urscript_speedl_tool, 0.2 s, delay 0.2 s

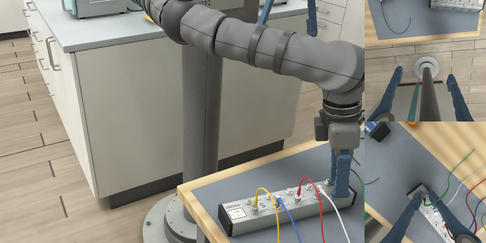R 307 490 561, 17 99 -4, -21 0 -98, 20. L 251 284 883, 0 100 0, -98 0 -21, 124. Camera 546, 0 52 86, 100 1 0

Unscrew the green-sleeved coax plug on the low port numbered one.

speedl(in_tool([-0.001, 0.002, 0.000, -0.32, 0.00, 1.95]), a=5) # right
rq_move(213) # right
speedl(in_tool([0.000, 0.000, 0.000, 0.00, 0.00, 0.00]), a=5) # left
rq_move(0) # left
